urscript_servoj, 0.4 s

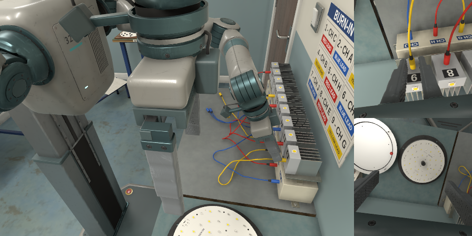R joints -22 132 31 121 -55 73 -135, 463 -332 473, 0 0 -100, 0 100 0, 128. L joints 73 14 -89 96 48 -85 83, 668 -19 173, 43 0 -90, 1 100 0, 22. Torso joints 832. Base. Camera 522 -538 720, -22 75 -62, 97 21 -9
servoj([-0.3861, 2.3098, 0.5440, 2.1144, -0.9565, 1.2694, -2.3487]) # right
rq_move(0) # right
servoj([1.2811, 0.2447, -1.5546, 1.6773, 0.8441, -1.4902, 1.4513]) # left
rq_move(211) # left
set_torso([0.832])
set_base([0.000, 0.000, 0.0000])

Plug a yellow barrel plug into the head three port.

servoj([-0.3865, 2.3111, 0.5446, 2.1142, -0.9560, 1.2691, -2.3482]) # right
servoj([1.2646, 0.4230, -1.5477, 1.8955, 0.8420, -1.5392, 1.5214]) # left
rq_move(205) # left
